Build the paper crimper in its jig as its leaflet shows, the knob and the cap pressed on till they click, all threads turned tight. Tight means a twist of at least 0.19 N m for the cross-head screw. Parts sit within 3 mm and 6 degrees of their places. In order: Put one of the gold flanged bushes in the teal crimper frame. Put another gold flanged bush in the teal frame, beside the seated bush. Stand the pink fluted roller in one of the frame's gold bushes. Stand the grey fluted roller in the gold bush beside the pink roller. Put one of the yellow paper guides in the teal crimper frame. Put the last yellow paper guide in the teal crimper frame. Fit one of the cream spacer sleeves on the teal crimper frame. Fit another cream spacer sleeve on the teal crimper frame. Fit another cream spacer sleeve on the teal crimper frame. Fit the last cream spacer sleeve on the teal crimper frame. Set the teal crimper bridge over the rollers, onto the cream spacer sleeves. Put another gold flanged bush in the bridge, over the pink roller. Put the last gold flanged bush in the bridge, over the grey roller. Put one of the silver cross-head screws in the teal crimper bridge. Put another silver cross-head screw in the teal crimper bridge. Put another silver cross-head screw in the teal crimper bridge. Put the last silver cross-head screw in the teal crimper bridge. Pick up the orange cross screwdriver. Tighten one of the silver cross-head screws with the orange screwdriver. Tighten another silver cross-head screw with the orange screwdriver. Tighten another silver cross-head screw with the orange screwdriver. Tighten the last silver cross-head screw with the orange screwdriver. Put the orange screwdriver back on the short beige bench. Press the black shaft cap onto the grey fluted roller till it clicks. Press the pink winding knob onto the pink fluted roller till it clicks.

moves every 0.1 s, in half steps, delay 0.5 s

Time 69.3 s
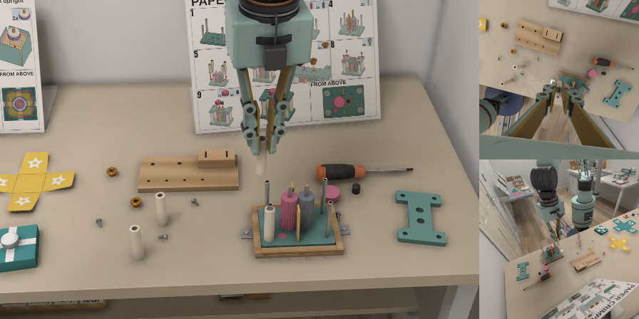C539 R506668472498600500598502518016e436521403

R500514500
R502518501
R502516501
R500512500
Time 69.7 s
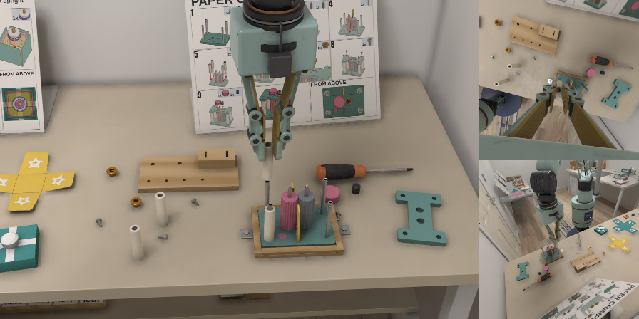C539 R507671472500600500598500518016e436521403

R499514502503500499500
hold
R500504500
hold
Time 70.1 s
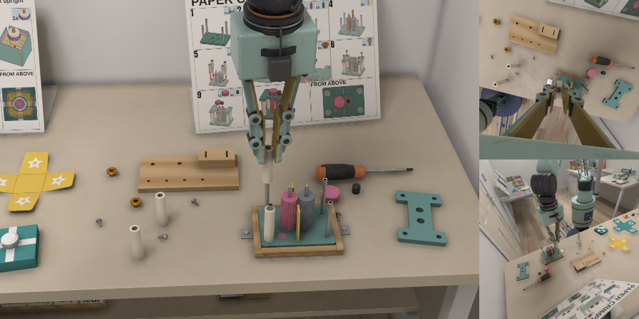C539 R507673472499600499598501518016e438522405

hold
R500510500
R500522500
R500538500
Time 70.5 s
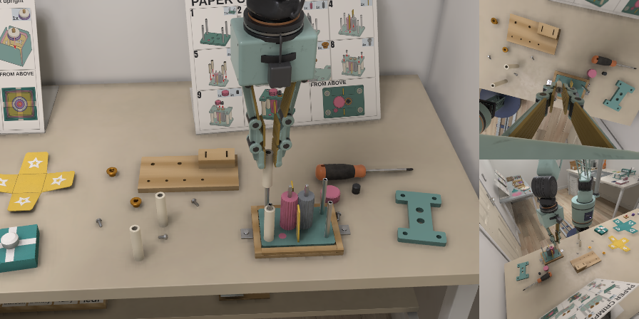C539 R507675472500600500598500518016e438522405

R500548500
R500552500
R500552500
R498546499
